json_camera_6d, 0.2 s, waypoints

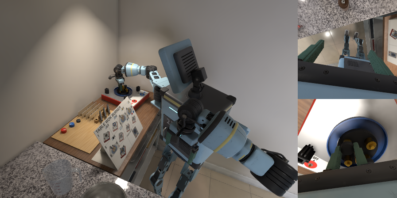R -275 -100 1618, -1 81 59, -47 -52 71, 31. L 122 214 689, -10 83 54, -65 -47 60, 110. Base. Camera 1825, 10 -84 -54
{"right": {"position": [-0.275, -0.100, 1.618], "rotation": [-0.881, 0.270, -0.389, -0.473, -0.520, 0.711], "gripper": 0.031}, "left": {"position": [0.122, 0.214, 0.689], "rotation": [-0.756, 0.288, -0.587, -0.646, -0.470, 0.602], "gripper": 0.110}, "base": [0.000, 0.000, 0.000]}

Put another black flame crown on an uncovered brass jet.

{"right": {"position": [-0.275, -0.100, 1.618], "rotation": [-0.881, 0.270, -0.389, -0.473, -0.520, 0.711], "gripper": 0.021}, "left": {"position": [0.122, 0.214, 0.689], "rotation": [-0.756, 0.289, -0.587, -0.646, -0.470, 0.602], "gripper": 0.110}, "base": [0.000, 0.000, 0.000]}
